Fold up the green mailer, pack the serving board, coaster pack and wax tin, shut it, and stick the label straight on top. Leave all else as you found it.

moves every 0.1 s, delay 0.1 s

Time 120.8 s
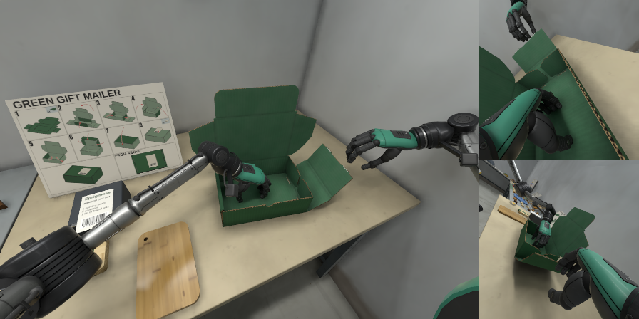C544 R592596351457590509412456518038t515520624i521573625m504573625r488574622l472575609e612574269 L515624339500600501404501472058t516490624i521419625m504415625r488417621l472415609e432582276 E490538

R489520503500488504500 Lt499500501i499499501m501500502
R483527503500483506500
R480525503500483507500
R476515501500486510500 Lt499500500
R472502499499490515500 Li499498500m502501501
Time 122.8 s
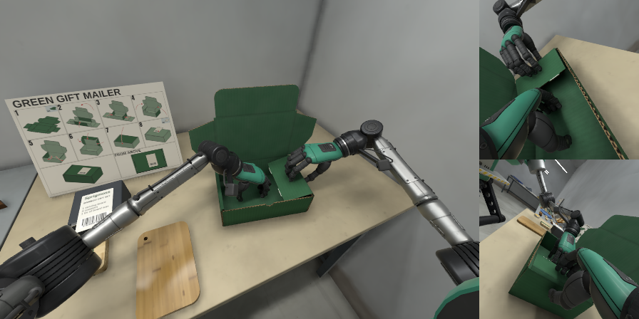C544 R548609345465593492407464489039t515520624i521573625m504574625r488574622l472575609e601583275 L515623339501600501404501472057t514489624i520418626m505416626r488417621l472415609e432582276 E490538

R499523502490497483500
R499521501488498483500t500501500 Li500493499m500505500
R499520501488498484500 Lt503499500
R499515501491498488500
R500507502495499493500 Lt503499500
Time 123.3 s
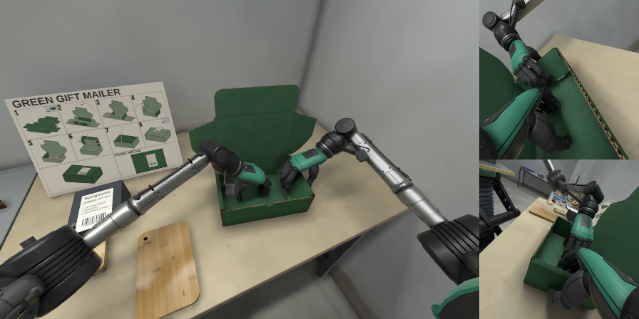C544 R548618344490596475402487489038t515521624i521573625m504574625r488574622l472575609e597581281 L515623339500600501404500472059t514490624i520415625m505416625r488417621l472415609e433582276 E490538

Rm500499500 Li501497501
R501501502r499499500
Lm499506501
Rt500503500i500497500l500496500 Li501498501m499506501
R501502502t500504500i500495500r501500500l500495500
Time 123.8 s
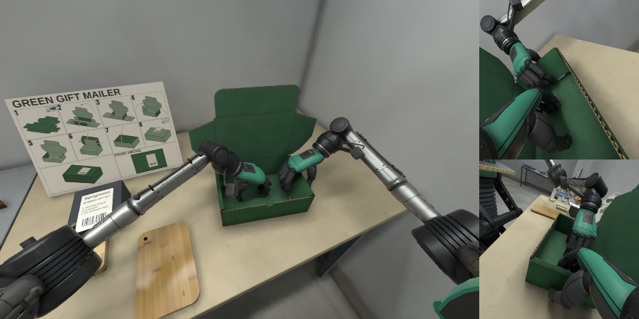C544 R549619343493596473401490489037t515521624i521573625m504573625r487574622l472574609e595580283 L515623339500600501404501472059t515490624i520415625m505416625r488417621l472415609e433582276 E490538

R502504503t500504500i500495500l500495500 Li501499501m499506501
R502505503t500504500i500495500l500499500 Lt503498501
R502504503t500507498i500496499m500497499r500499500l500499500
R503503503t502521494i499489497m500493498r500497499l500499500 Li502499501
R503503503t503533486i499482494m500490497r500495499l500498500 Li502500500
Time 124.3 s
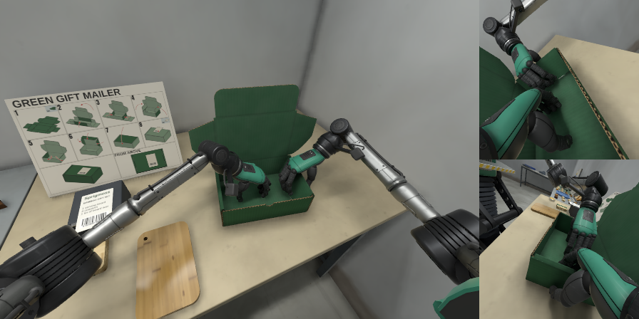C544 R550620344493596473401490489024t516529623i521566625m504570624r488573621l472571609e595580284 L515623339500600501404501472058t515490625i521416626m504418626r488417621l472415609e432582276 E490538

R503502503t503532486i499482494r500495499l500498500
R502502503t503531486i500483494m500492498l500498500 Lt502498500
R502502503t503530486i500483494r500497500l500498500 Li501500500m499503501
R502503503t503531486i499482494m500493499r500497500l501498500 Li501501500
Ri498482493m500493498r500497500l501498500
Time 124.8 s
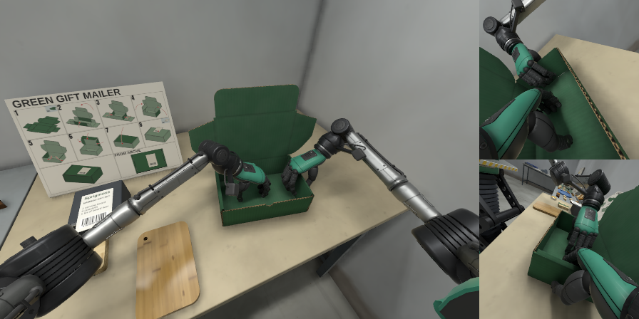C544 R551621344495597474401491487010t517536622i521560624m504562623r488567621l472567609e595580284 L515623340500600501404500472058t516490625i521415625m504418625r488417621l472415609e433581276 E490538

Rt502531485i499481493m501492498r500497500l501498500 Lm499503500
Ri500481492r500497500 Lt502498500m499502501
Rr500497500l500498500 Li502502501
R501503502m500493497r500497500
Li502503501
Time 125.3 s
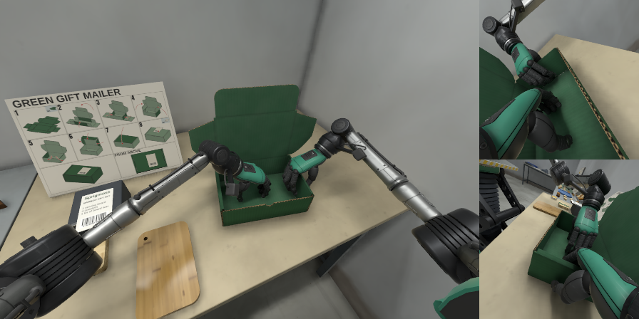C544 R551621345495597475401491487008t517537622i522559625m505561624r488563621l472564609e596580284 L515623340500600501404500472058t515489625i521415625m504418625r488417621l472415609e433582276 E490538

Rr500497499l500498500 Lt501498499
Li501504500m500501500
hold
Rt501530485i498483492l501498500 Li501504500
Li501505500
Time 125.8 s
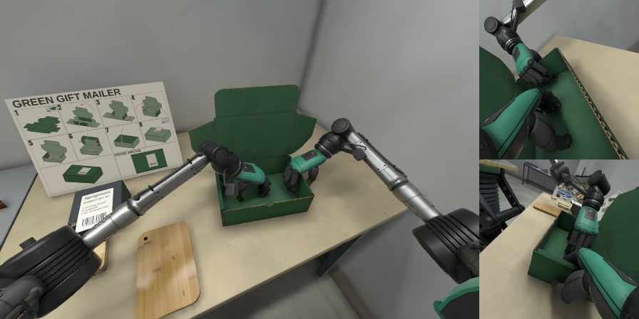C544 R551621344495597475401491487007t517537622i522558624m504560624r488562620l472563609e596580284 L515623340501600501404501472057t516488624i521415625m504418625r488417621l472415609e433582276 E490538

R501506502 Lt500500501m500500501
R500510502 Li501506501
R500515502
R500519502i499484493m500494497r500498500l501498499
R500521502t503530484m500496498 Li501507500
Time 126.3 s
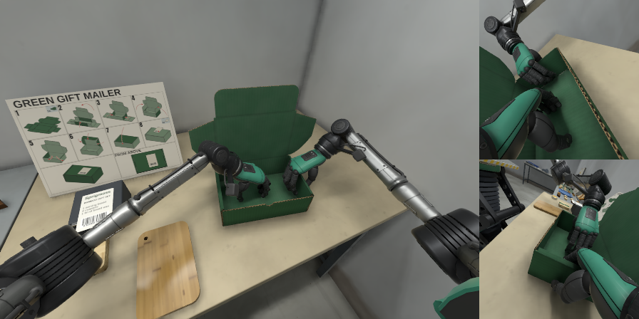C543 R551621345495597477401491486004t518538622i521556624m504558623r488560620l472561609e595580285 L515624340500600501404501471056t515488624i521415626m503418625r488417621l472415609e433582277 E490538

R500522501r500498500l501499500 Lt500501500m500500501
Lt500502500i501508500
Rr500498500
R500520501l501499500 Lt500502500i502509500m501499501
Rr500498500 Lt500503500
Rr500497499
Li501510500
hold
Lt500504501m501498501
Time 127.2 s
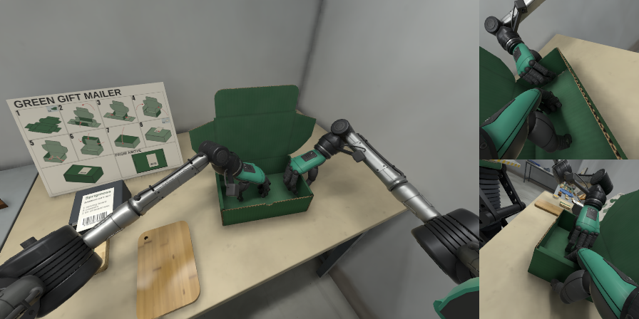C543 R551622346495597478401492485004t519539621i521556624m504558623r488558621l472560609e595580285 L515623340500600501404501471056t515488624i521416625m504418625r488417621l472415609e433582277 E490538

hold
R500519501 Lm502498501
R500516501
R500513501 Lt501505500i500509500m501498501
R500509501
R500507501 Lm500497501
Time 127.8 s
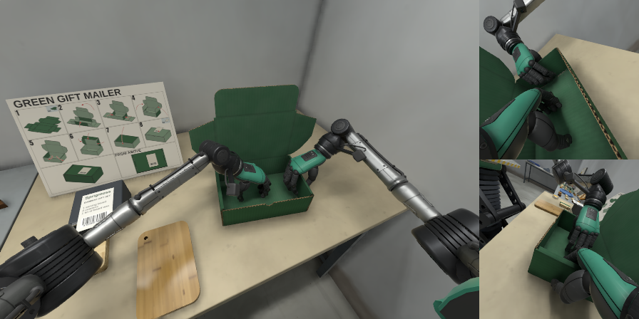C544 R551621345495597477401492485004t518539622i521556624m504558623r488558621l472560609e595580284 L515623340500600501404500471055t515489625i521418625m505418625r488417621l472415609e433582277 E490538

R500506501495503502500
hold
Lt500505499
Lm500496501
Li500508500m500495501
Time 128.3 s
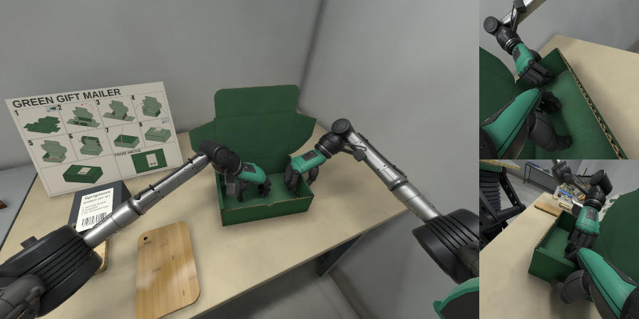C544 R551621345495597476401491486004t518538622i521556624m504558623r487559621l471560609e595580284 L515623340501600501404501472059t515493624i521418625m505418625r488417621l472415609e433582276 E490538

Lt500498500i500508500
hold
R499510501 Lt500496501
R499515501 Lt500495501m499495501
R500519501
R500521501 Lt500495500i500508500
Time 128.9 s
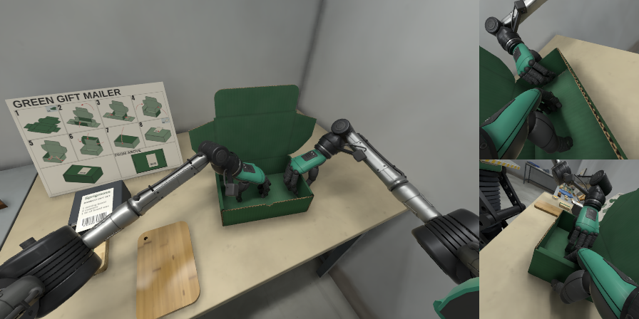C544 R551621345494597477401491485004t518538622i521556624m504558623r487558621l471560609e595580284 L515623340500600501404501472060t514492625i521417626m504417625r488417621l472415609e433582276 E490538

R500523501 Lt501495500
R500524501 Lt501495499
Lt502495499i500510499
R500522501
R500521501
Li501510500m501497501
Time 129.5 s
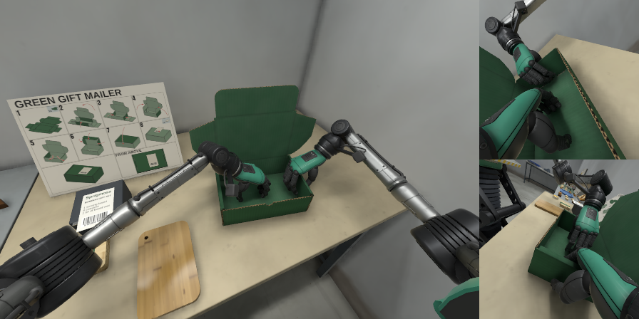C543 R551622346494597478402491485003t519539621i521556624m504558622r488558620l472560609e595580285 L515624340500600501404501472057t515488624i520416625m503417625r488417621l472415609e433582277 E490538

Li501510500
Lt501498501
Lt501498501
Li501511500
Lt501499500
R500520501
R500517501 Lt501500500
R500513501
R500510501 Lm501497501
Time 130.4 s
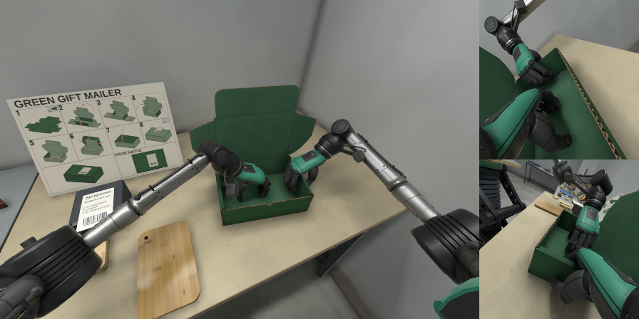C543 R551622346495597478402491485003t519539621i521556624m504558622r488558620l472560609e595580285 L515623340500600501404500471056t515488624i521417625m504417625r488417621l472415609e433582277 E490538

R500507501
Li500511500
R499507501
Lt499500500m500497501
hold
Li500510500m499497501
hold
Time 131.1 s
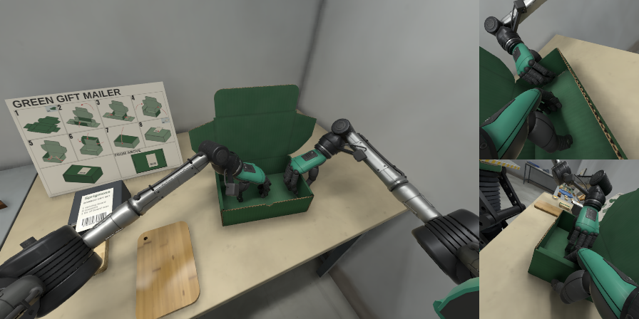C544 R551621345495597476401491486004t518539622i521556624m504558623r487559621l471560609e595580284 L515623339501600501404501472057t516490624i521418625m504417625r488417621l472415609e433582276 E490538

Lm499496501
R500510501 Lt499499500i500509500
R500515501
R500519501
R500522501
R500523501
R500524501 Lm500497501
hold
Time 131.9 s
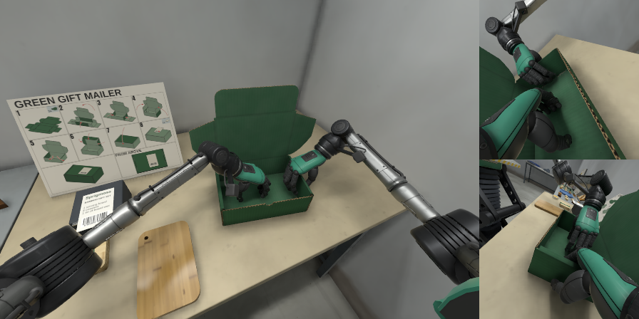C543 R551622346494597478402491485003t519539621i521556624m504558622r488558620l472560609e595580285 L515624340501600501404501471057t515489624i520417626m504416625r488417621l472415609e433582277 E490538

R500522500 Li501509500
R500521500
Lt500501500
hold
Lm501498501
Lt500501501
Li502509500
hold
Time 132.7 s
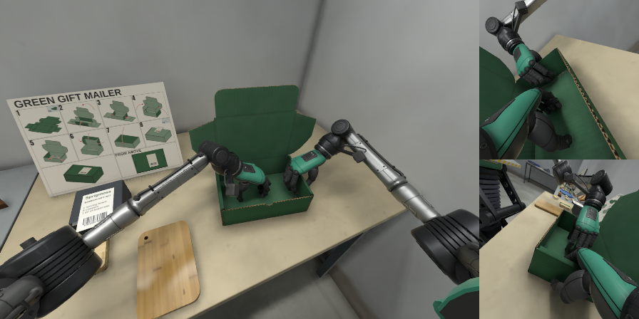C543 R551622346494597478402491485003t519539621i521556624m504558622r488558620l472560609e595580285 L515623340500600501404501471056t515488625i521417626m504416625r488417621l472415609e433582277 E490538

R500520501
R500517501 Lt499502500
R500513501
R500510501
R500507501
Lt499502499
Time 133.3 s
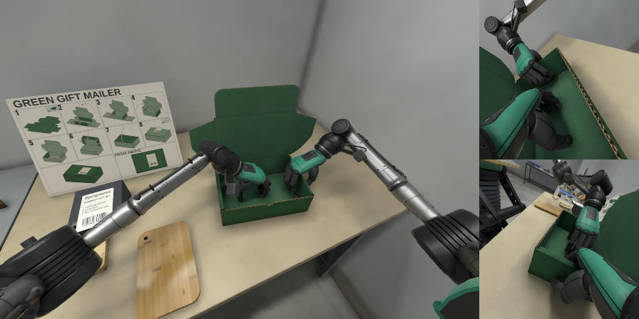C544 R551621345495597477402491485004t518539621i521557624m504558623r488558621l472560609e595580284 L515623340500600501404500471056t516489625i522418626m505417625r488417621l472415609e433582276 E490538

R499507501 Lm499498501
Lt498502499i500508500
Lm499497501
Lt499500500i500507500
hold
Lm499497501
R500510501 Lt500499500
R500515501 Li500506500
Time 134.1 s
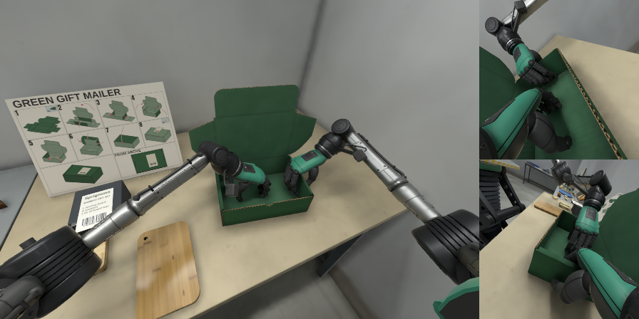C544 R551621345494597477401491486004t518539621i521556624m504558623r487559621l471560609e595580284 L515623339501600501404501472058t514491624i521418625m504417625r488417621l472415609e432582276 E490538

R500519501
R500522501 Lt500499500
R500523501
R500524501 Lt501499501
R500523500 Lt502499501
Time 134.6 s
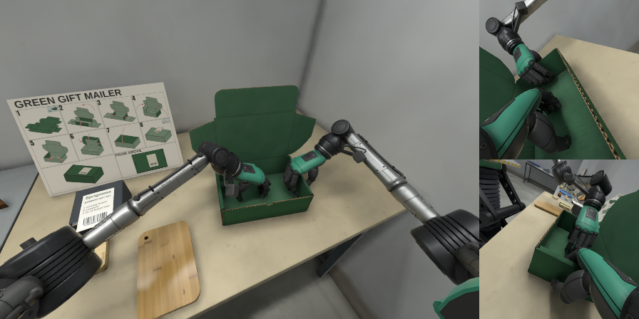C543 R551622346494597478402491485003t519539621i521556624m504558623r488558621l471560609e595580285 L515624340501600501404501472058t514490624i520417625m503416625r488417621l472415609e433582277 E490538

R500522500 Li501507500
R500521500 Li502507499
hold
Lt503500500
Lt503500500i500504500m501499501
